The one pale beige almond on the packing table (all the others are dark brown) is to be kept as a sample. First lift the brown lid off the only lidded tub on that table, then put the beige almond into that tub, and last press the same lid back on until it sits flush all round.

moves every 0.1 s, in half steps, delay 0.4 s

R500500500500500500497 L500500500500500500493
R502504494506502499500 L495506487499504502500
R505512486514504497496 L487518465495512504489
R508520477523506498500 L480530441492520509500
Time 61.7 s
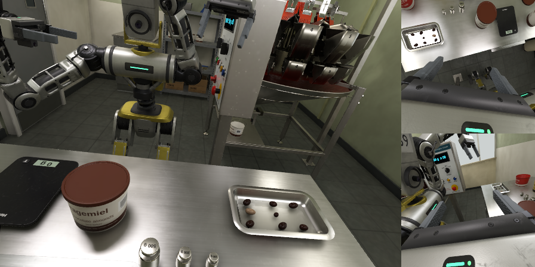C529 R404524413599508510510498401110e341586435 L511510406478590462410496544110e470487467

R510526468530510499495 L475538423490524510489
R510530463534512496500 L470542417488528511500
R512530465535510495496 L462546417488528511491
R512530465534510496500 L458546419488526511500
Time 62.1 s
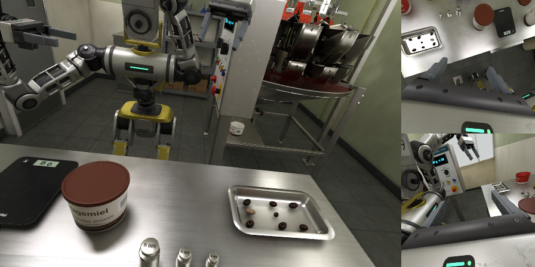C529 R405526411599506508508505400103e341587436 L509512401474589462413496549092e470487465

R510530463534510496495 L457546420488524511493
R509530465534512496500 L453548423489524509500
R512530465536512497496 L450548428489524509494
R512530465534510496500 L446548430489522509500
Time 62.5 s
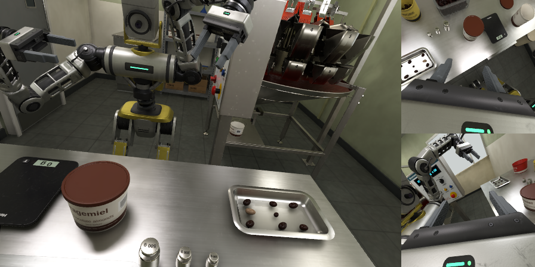C529 R407532404600502502501531405094e340591439 L501522382459583462426493566072e475489457

R510530463534510496495 L444550433490520508495
R509532465535510495500 L439550437493518507500
R509532465534512496496 L437550440493518507500e494552452
R510530463534512496500 L433550445493516507500e488554453
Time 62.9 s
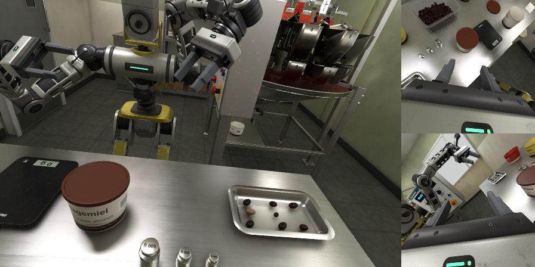C529 R410539396600500494494555416085e339594442 L491532366446576464440494580059e480495446

R510530463534510496495 L431552448493514507496e486556459
R511532466534510496500 L429550452494512506500e487558462
R511532466534512496495 L426552452494512506500e487562465
R510532463536512497500e506504499 L423550457494512506500e491562467
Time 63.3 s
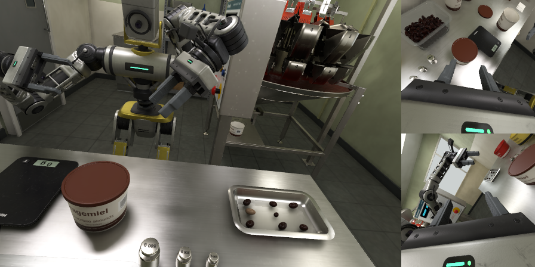C529 R412545388599500485490575434076e339596444 L477544352437571469452496588054e481504435

R509532465536510497496e506502494 L425550461495510504500e495560472
R511530466534510496500 L435544468496506502500e500554476
R511532466534510496495 L449532475496504502500e502546479
R511532466534512496500 L470518484
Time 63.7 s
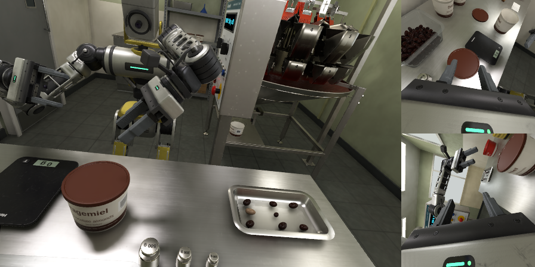C529 R414553380597502477488589457066e339596445 L461555341431567472461498592050e478517427

R509532465534512496496 L490506493499502502500
R509532465534510496500 L500500500
R511532466534510496495
R511532466534512496500
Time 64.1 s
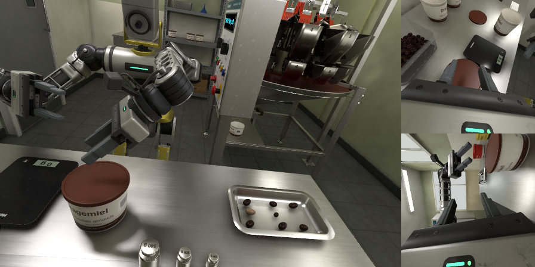C529 R417560372596506471489598483057e340596443 L448564335428565474466500594050e478530421

R511532466534512496500
R509528470529510496500
R506522477523506498500
R503514488514504500500
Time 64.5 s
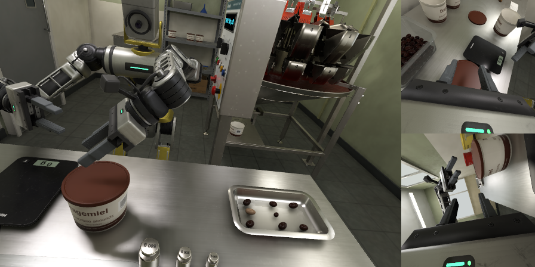C529 R419567365593512466491599510048e341595441 L447564335428564475467500594050e479531420

R501506496506502499497
R500502500500500500497
hold
R500500500500500500500
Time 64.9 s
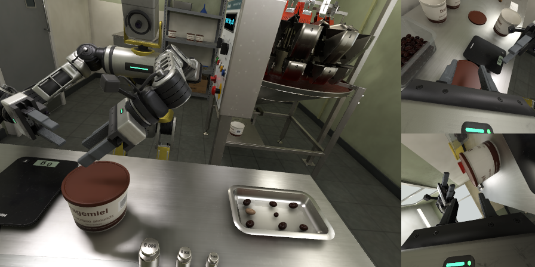C529 R420572359591517463494595530048e343594439 L447564335428564475467500594050e479531420

hold
R500500500
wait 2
L497518498
L491538496
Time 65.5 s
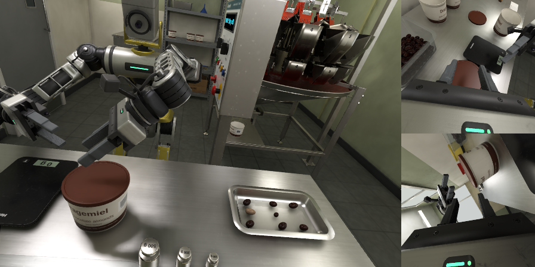C529 R421573358591517463495595532045e343594438 L447564335428564475467500594050e479531420

L486556495
L485560497
L489552498
L496538499
L500528500
L500520500
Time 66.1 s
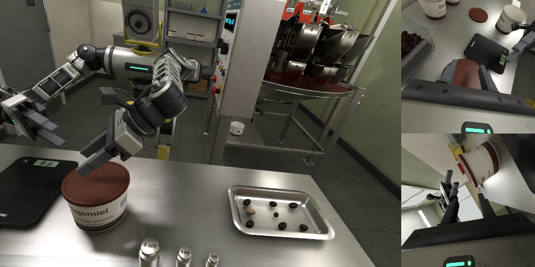C529 R421573358591517463495595532045e343594438 L446571334428564475467500594050e477534420

L500512500
L504512501
L519512508
L538512516
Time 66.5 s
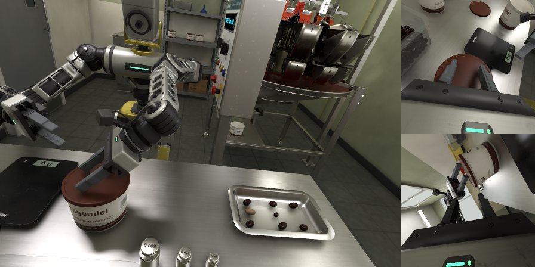C529 R421573358591517463495595532045e343594438 L444580334428564474467500594050e476538419

L547512520
L549512521
L549512521
L550512522
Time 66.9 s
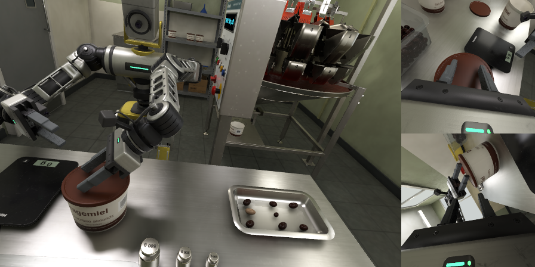C529 R421573359591517463495595531045e343594438 L446580335427563474467500594050e475537420

L553512521
L551512520
L550512522
R505502496 L550512522
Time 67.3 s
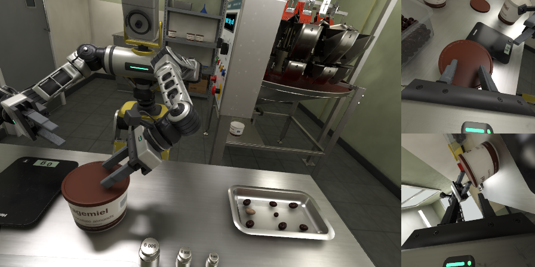C529 R421573359591517463495595531045e343594438 L456580339427563474467500594050e475533421

R522510486 L547508520
R540522474 L539502517
R559532460 L525498510
R574538451 L508496503
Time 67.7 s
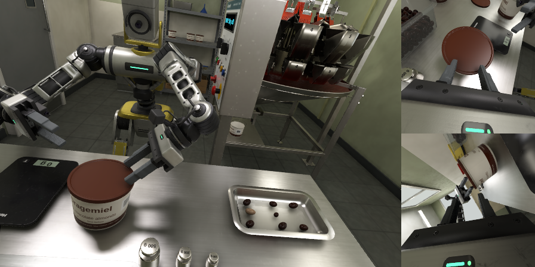C529 R421573359591517463495595532045e343594438 L467581344427563474467501594050e477530421

R579540447 L500478500
R575540449 L503458502501500498518
R561532459 L528452509503502492500
R546524471 L556462516506504485540
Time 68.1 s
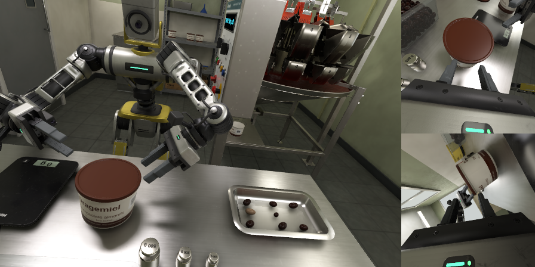C529 R429577353591517463495595532045e350595434 L475582347428564474467500594050e479529421

R523514484 L582480524507506478500
R506504494 L594494529507508476515
R498500499 L580502525507508478500
L558502518507506483500
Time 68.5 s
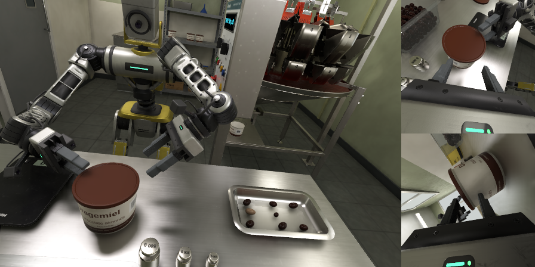C529 R445585343591517463495595532045e366594427 L478575348429566476467500594068e480526422

L532502510
R500500500
hold
hold
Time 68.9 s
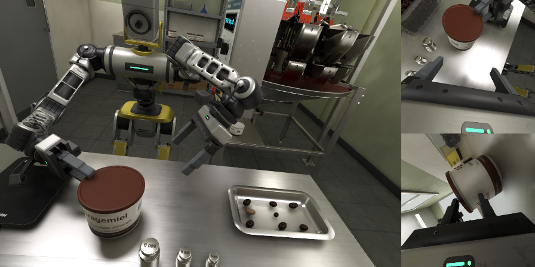C529 R448587341591517463495595531045e369593425 L496572353440578483472500596110e487524422

hold
hold
hold
L498500499
hold
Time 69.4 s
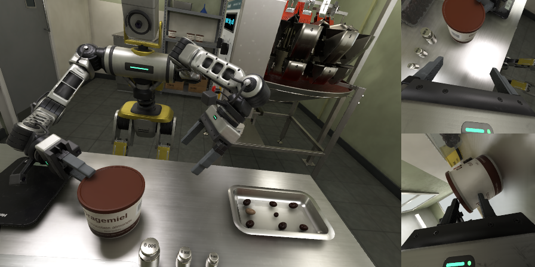C529 R448587341591517463495595532045e369593425 L500572355443581484473500596110e489525421

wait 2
L475498488500496500491
L447498471500490500477
L424496458499486502500
L412496452499484502485
L405494448499482502500
L403494447499482502486
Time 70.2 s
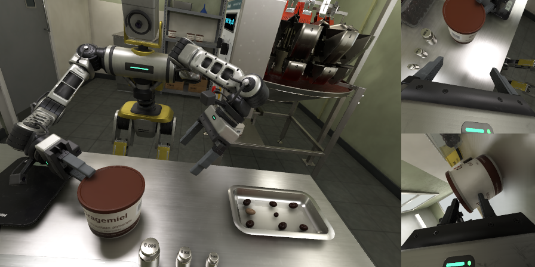C529 R448587341591517463495595532045e369593425 L498572353443581484472500596102e487525421

L403496447499482502500
L408498450498482503492
L424510458498486503500
L445524467499490502500
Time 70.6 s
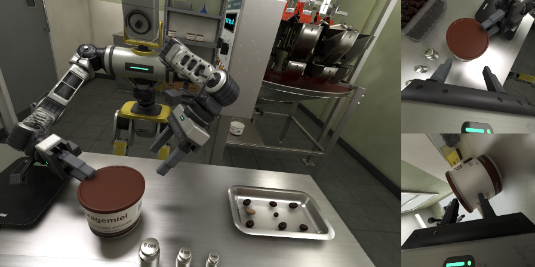C529 R448587341591517463495595532045e369593425 L479571343445580477461500592072e480527422

L470532480
L487532491
L495528497
L497526498
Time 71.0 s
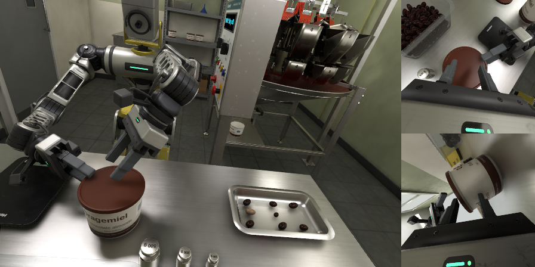C529 R448587341591517463495595532045e369593425 L459571333447579470450500587050e477532421

L499526497498498499500
L498526499
L497516501500500500500
hold
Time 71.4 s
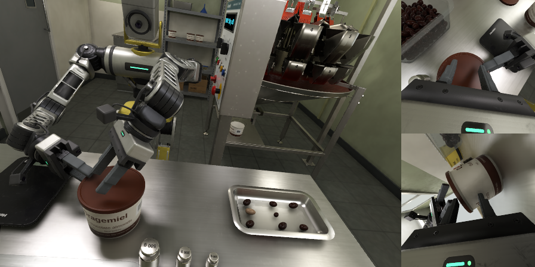C529 R448587341591517463495595532045e369593425 L455578330447579468448499586050e477537419

hold
hold
L506516506
L514514512
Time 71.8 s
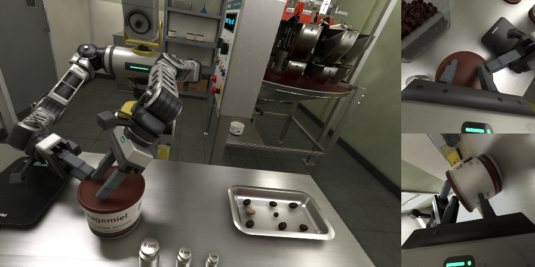C529 R448587341591517463495595531045e369593425 L455581330447578467447501585050e475538419

L522514517
L525514517
L523512516
L522512515
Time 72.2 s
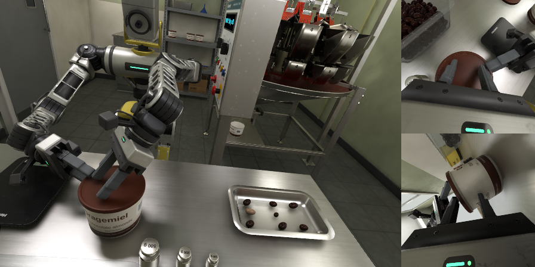C529 R448587341591517463495595532045e369593425 L455581330447578467447500585050e475538420

L515512510
hold
L503512502
hold
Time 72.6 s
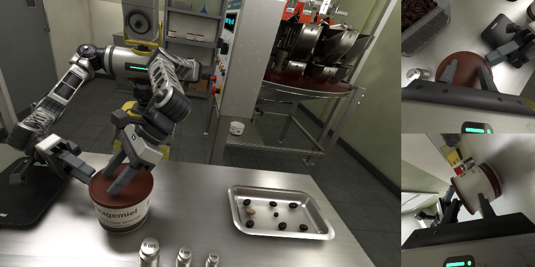C529 R448587341591517463495595532045e369593425 L459581334447578467447500585050e471535421

L505512503
L518512512e499488504
L531512521e499478509
L540512527e499476509
L540512530e499476509
L540512530e502476508
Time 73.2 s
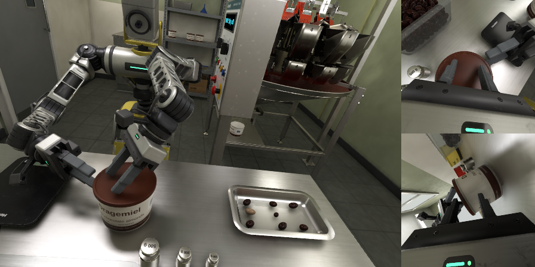C529 R448587341591517463495595531045e369593425 L460581334447578467447500585050e471534422

L539512529e507474507
L537512527e507478507
L534512525
L522512517
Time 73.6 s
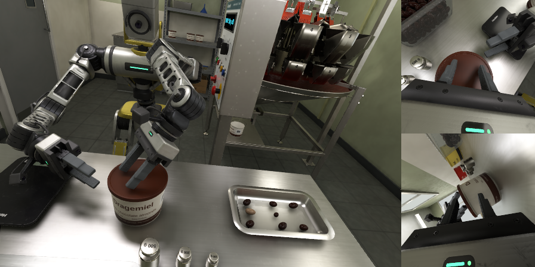C529 R448587341591517463495595531045e369593425 L467581339447578467447500585050e471528424

L510508507
L503488502
L508466503502502497519
L529454510501510498500
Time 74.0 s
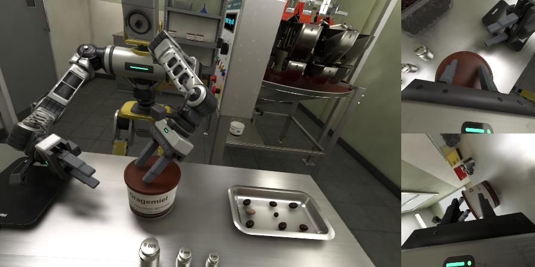C529 R448587341591517463495595532045e369593425 L474581345447578467447500585050e472523426

L556460521501520498540
L582480529502528497527
L591494533502530497518
L579500529501526498500
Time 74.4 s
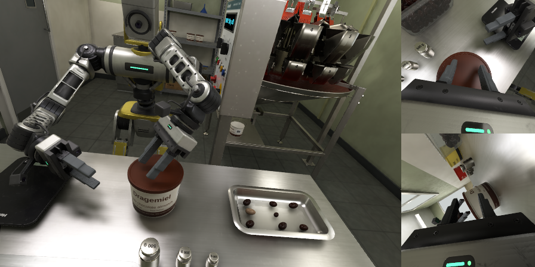C529 R448587341591517463495595532045e369593425 L476578346447579468448500585052e472521426

L558500522499518497500
L528502512501510498500
hold
hold
